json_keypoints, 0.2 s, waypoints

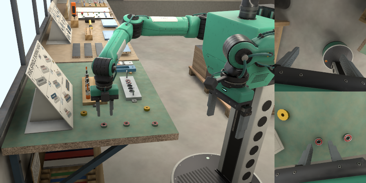R 705 -37 64, -1 -1 -100, -97 24 1, 41. L 509 432 257, 0 0 -100, 0 -100 0, 110. Base. Camera 1015 911 675, -39 -80 -46, -91 42 4
{"right": {"points": [706.6, -36.0, 184.2, 735.0, -44.1, 63.9, 675.5, -29.4, 64.5]}, "left": {"points": [509.1, 431.9, 377.1, 509.0, 366.7, 257.2, 508.9, 496.7, 257.0]}, "base": [0.0, 0.0, 0.000]}

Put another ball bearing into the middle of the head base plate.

{"right": {"points": [713.7, -28.1, 166.7, 743.1, -35.3, 46.6, 683.6, -20.8, 46.8]}, "left": {"points": [508.5, 430.5, 377.7, 508.5, 365.4, 257.8, 508.4, 495.4, 257.7]}, "base": [0.0, 0.4, 0.000]}
